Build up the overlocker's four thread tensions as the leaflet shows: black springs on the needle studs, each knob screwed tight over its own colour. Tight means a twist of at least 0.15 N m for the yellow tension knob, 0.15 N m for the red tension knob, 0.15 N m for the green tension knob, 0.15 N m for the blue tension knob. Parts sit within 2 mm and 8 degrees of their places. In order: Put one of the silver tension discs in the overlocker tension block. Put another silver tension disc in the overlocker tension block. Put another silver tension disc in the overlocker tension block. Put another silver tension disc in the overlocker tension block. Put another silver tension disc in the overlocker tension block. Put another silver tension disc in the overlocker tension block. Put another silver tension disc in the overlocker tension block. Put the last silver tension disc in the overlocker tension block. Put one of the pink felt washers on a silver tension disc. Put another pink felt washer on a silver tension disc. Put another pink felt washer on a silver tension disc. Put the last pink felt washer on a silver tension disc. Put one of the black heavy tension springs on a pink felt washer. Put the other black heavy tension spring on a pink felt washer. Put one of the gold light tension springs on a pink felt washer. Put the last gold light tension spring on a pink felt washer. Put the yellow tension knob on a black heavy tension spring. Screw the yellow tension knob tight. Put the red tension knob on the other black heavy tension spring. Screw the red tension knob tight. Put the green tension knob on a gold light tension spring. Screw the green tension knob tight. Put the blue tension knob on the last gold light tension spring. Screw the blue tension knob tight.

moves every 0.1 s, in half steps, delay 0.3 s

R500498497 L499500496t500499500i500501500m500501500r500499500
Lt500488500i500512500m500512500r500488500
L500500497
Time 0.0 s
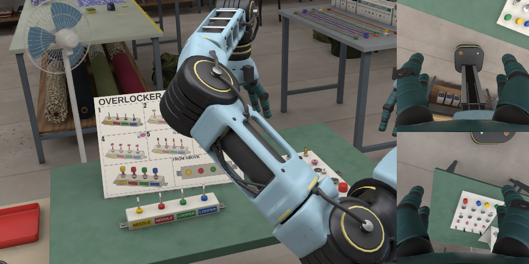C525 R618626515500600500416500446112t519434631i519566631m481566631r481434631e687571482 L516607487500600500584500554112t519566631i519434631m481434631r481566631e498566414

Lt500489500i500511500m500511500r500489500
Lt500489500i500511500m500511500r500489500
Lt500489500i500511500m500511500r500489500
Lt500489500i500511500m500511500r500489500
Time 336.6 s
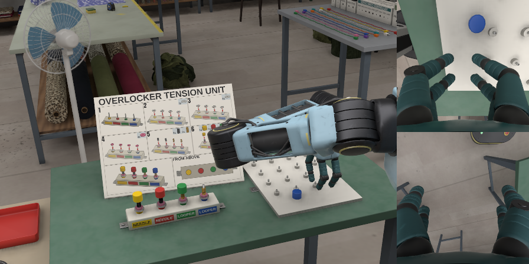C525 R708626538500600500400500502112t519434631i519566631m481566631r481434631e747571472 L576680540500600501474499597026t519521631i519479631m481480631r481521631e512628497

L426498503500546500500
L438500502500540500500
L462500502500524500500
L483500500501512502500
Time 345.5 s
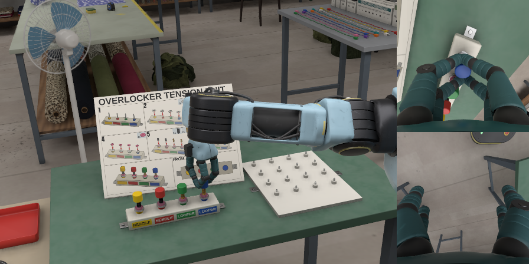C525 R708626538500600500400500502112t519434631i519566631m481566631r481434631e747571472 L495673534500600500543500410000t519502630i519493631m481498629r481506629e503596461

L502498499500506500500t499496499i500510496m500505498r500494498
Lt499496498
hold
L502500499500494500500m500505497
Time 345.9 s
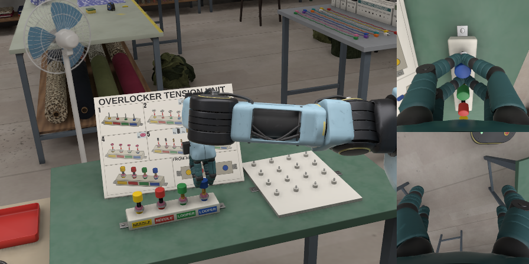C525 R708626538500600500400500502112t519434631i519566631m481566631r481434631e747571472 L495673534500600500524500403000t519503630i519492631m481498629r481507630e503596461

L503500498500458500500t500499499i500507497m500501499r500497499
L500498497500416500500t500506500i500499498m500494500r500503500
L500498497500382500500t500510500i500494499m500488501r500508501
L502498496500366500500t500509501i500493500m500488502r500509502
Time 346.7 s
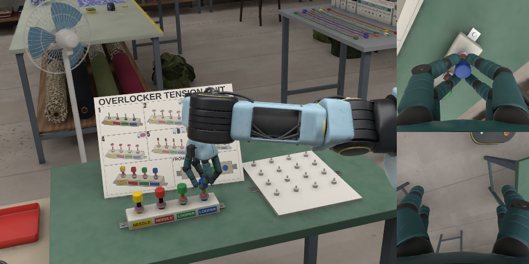C525 R708626537500600500400500502112t519434631i519566631m481566631r481434631e747571472 L495673534501600500593499463012t519514631i519486631m481486631r481514631e503595462

L500500497500358500500
L500498497500358500500
L502498499500356500500
L500498497500356500500
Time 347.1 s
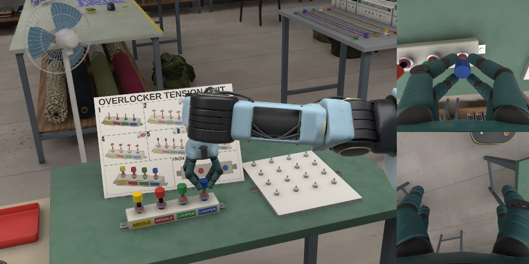C525 R708626538500600500400500502112t519434631i519566631m481566631r481434631e747571472 L495673534500600500593500538013t519515631i519485631m481485631r481515631e503595462

L502498499500356500500e499506498
L502498499500358500500
L502498499500358500500
L500500497500358500500
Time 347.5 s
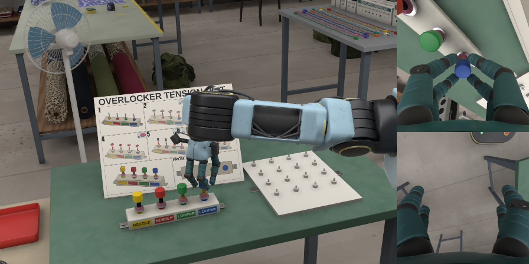C525 R708626538500600500400500502112t519434631i519566631m481566631r481434631e747571472 L495673534500600500519500598013t519515631i519485631m481485631r481515631e503594462

L500498497500356500500
L500498497500356500500
L502498499499358498500
L502498499499358498500
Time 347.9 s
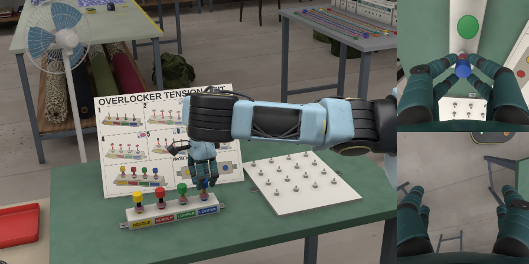C525 R708626538500600500400500502112t519434631i519566631m481566631r481434631e747571472 L495673534500600500446500584013t519515631i519485631m481485631r481515631e503594462

L502500499499358498500
L500500497500356500500
L500498497500356500500e499506498
L500498497500356500500
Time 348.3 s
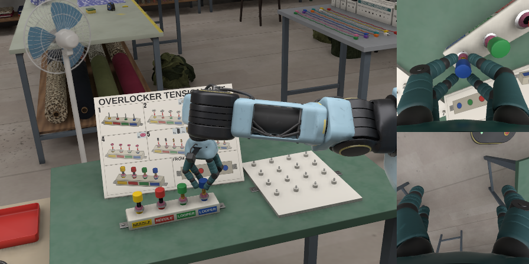C525 R708626538500600500400500502112t519434631i519566631m481566631r481434631e747571472 L495673534501600500400501501013t519515631i519485631m481485631r481515631e503593462

L502498499500358500500
L502500499500362500500t500495500i500505500m500505500r500495500
L502498499500386500500
L500498497500418500500t500495500i500505500m500505500r500495500
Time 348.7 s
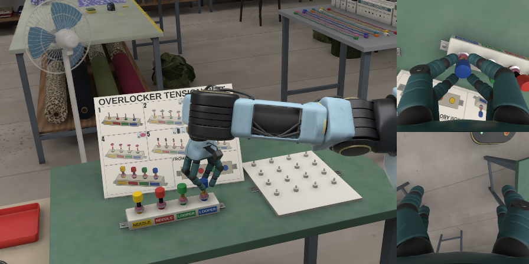C525 R708626537500600500400500502112t519434631i519566631m481566631r481434631e747571472 L495673534500600500435500424013t519515631i519485631m481485631r481515631e503593462

L500498497500454500500t500494500i500505500m500505500r500495500
Lt500495500i500505500m500505500r500495500
L502498499500494500500t500495500i500505500m500505500r500495500
Lt500497498i500505498m500505498r500495498
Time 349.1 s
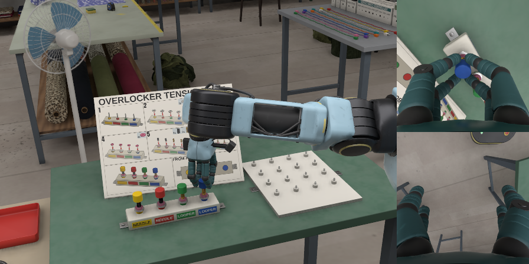C525 R708626538500600500400500502112t519434631i519566631m481566631r481434631e747571472 L495673534500600500476500403002t519509631i519491631m481491631r481509631e503593462

Lt500493496i500511495m500511495r500490495
L500500497500508500500t500494498i500508497m500508497r500493497
L500498497500542500500
L500498497500584500500t500494498i500508497m500508497r500492497
L502498499500618500500m500507497r500493497
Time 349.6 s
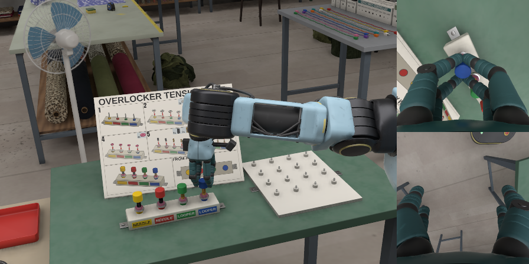C525 R708626538500600500400500502112t519434631i519566631m481566631r481434631e747571472 L495673534500600500478500402000t519506631i519494631m481494631r481506631e503593462

L502500499500634500500t500494497i500510495m500508496r500491496
L502500499500640500500t500493497i500511495m500510496r500489496
L502498499500644500500i500513494m500511494r500488494
L502498499500644500500t500492496i500514494m500512494r500487494e499508498
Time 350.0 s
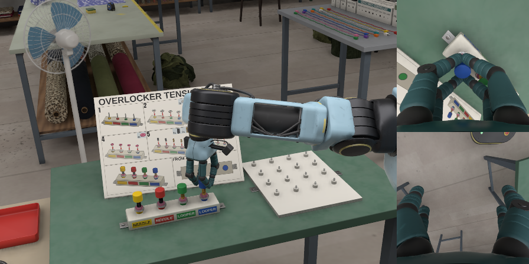C525 R708626538500600500400500502112t519434631i519566631m481566631r481434631e747571472 L495673534500600500426500433000t519505631i519493632m481495631r481507631e503593462

L500498497500644500500t500491496i500515493m500513494r500486493
L500500497500644500500
L502500496500644500500
L503498498500642500500m500513493
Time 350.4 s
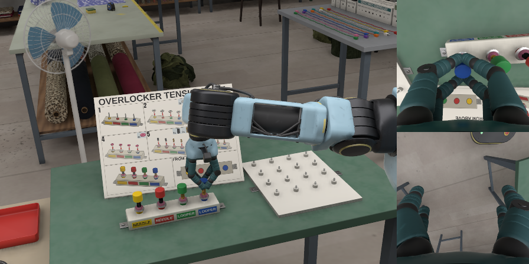C525 R708626538500600500400500502112t519434631i519566631m481566631r481434631e747571472 L495673534500600500400500504000t519504631i519493632m481495631r481506631e503594462

L502498499500642500500
L500500497502642499500
L500500497502644499500e499506496
L500498497503644500500
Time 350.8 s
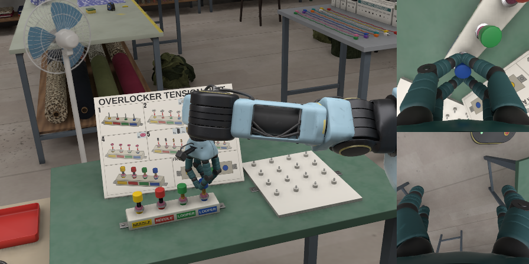C525 R708626538500600500400500502112t519434631i519566631m481566631r481434631e747571472 L495673534500600499439501579000t519504631i519493632m481495631r481506631e503594462

L502498499501644502500
L500498497501644502500
L502500499500642500500
L500500497500642500500
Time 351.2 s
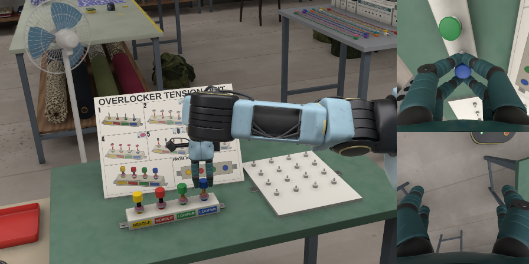C525 R708626538500600500400500502112t519434631i519566631m481566631r481434631e747571472 L495673534500600500532500595000t519504631i519493632m481495631r481506631e503594462

L502500499500642500500
L500498497500644500500e499506498
L502498499500644500500
L502500499500644500500
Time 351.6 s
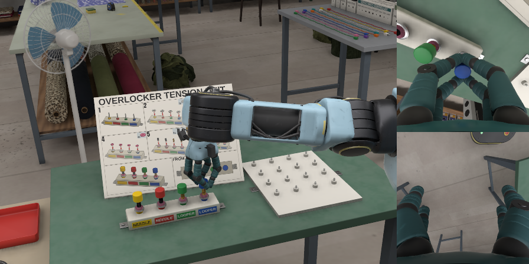C525 R708626538500600500400500502112t519434631i519566631m481566631r481434631e747571472 L495673534500600500593500536000t519504631i519493632m481495631r481506631e503594462

L502500499500644500500
L500498497500642500500
L500498497500638500500
L502500499500614500500
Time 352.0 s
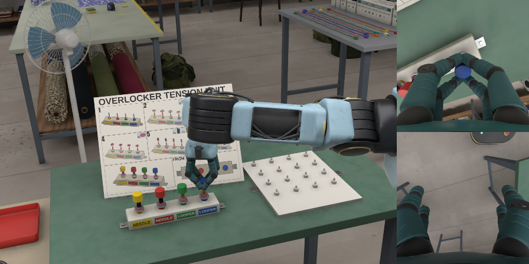C525 R708626537500600500400500502112t519434631i519566631m481566631r481434631e747571472 L495673534500600500592500460000t519504631i519493632m481495631r481506631e503595462

L502500499500584500500
L502498499499546498500
L502498499499520498500
Lt499494497i500511495m500509496r500490495
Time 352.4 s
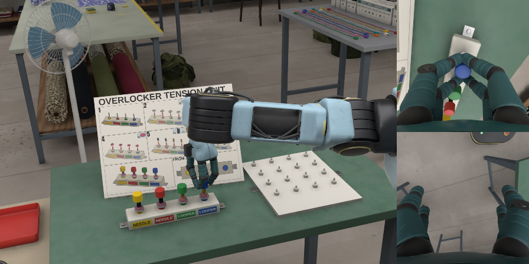C525 R708626538500600500400500502112t519434631i519566631m481566631r481434631e747571472 L495673534500600500537500407000t519504631i519493632m481495631r481506631e503595462

hold
Lr500489495
L500498497501492502500r500489495
L500498497501458502500t500497498i500507497m500505497r500494497e499506496
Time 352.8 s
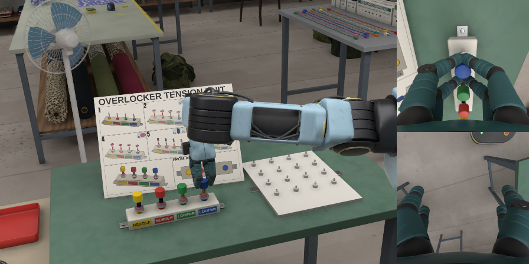C525 R708626538500600500400500502112t519434631i519566631m481566631r481434631e747571472 L495673534500600499524499403000t519505631i519493632m481495631r481506631e503595462

L500498497500416500500t500504499i500499498m500497499r500502499
L502500499500382500500t500509500i500493500m500492500r500508500
L502500499500366500500t500508500i500492500m500492500
L500498497500360500500
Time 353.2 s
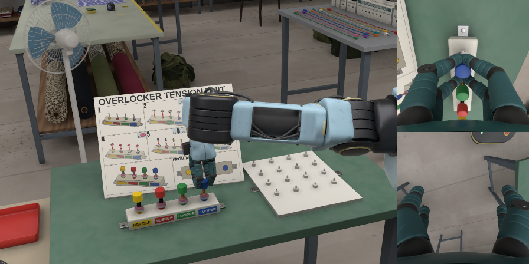C525 R708626538500600500400500502112t519434631i519566631m481566631r481434631e747571472 L495673534500600500537500407000t519506631i519493632m481494631r481506631e503596462

L500498497500356500500
L500498497500356500500
L502498499501356502500
L502498499501358502500
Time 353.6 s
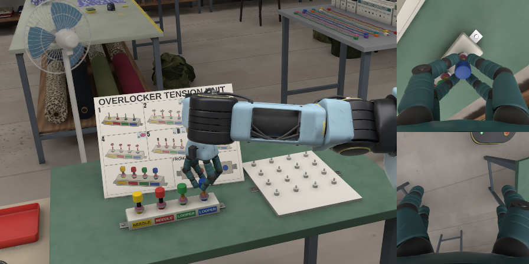C525 R708626538500600500400500502112t519434631i519566631m481566631r481434631e747571472 L495673534500600500593499463011t519514631i519486631m481486631r481514631e503595462

L502498496500358500500e500502500
L502500496500358500500
L500498497500356500500
L502498499500356500500
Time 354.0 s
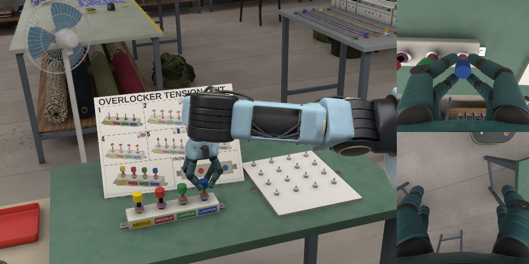C525 R708626538500600500400500502112t519434631i519566631m481566631r481434631e747571472 L495673534500600500588500548013t519514631i519485631m481485631r481514631e503594462

L502498499500356500500
L502498499500358500500
L502498499500358500500e500502503
L500500497500358500500
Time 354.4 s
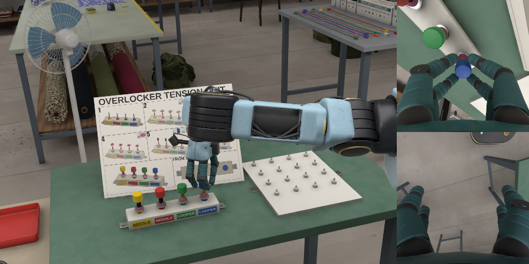C525 R708626538500600500400500502112t519434631i519566631m481566631r481434631e747571472 L495673534500600500508500600013t519514631i519485631m481485631r481514631e503594462

L500500497500356500500
L500500497500356500500
L502498499499356498500
L502498499499358498500e498506501
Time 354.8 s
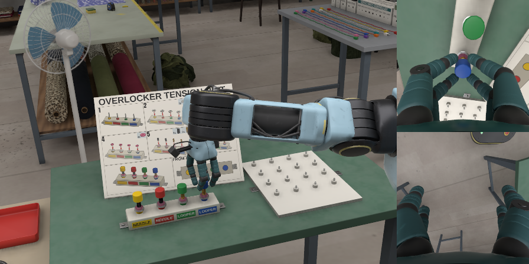C525 R708626538500600500400500502112t519434631i519566631m481566631r481434631e747571472 L495673534500600500428500570013t519514631i519485631m481485631r481514631e503594462

L502498499499358498500
L500498497500358500500
L500500497500356500500
L500498497500356500500
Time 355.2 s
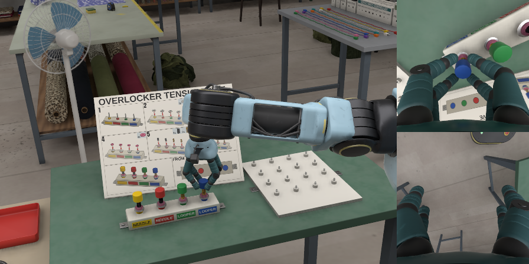C525 R708626538500600500400500502112t519434631i519566631m481566631r481434631e747571472 L495673534500600500400500500013t519514631i519485631m481485631r481514631e503594462

L502498499500362500500t500495500i500506500m500505500r500494500
L502498499500386500500
L502498499500418500500t500495500m500505500
L500498497500454500500t500495500i500506500m500505500r500494500
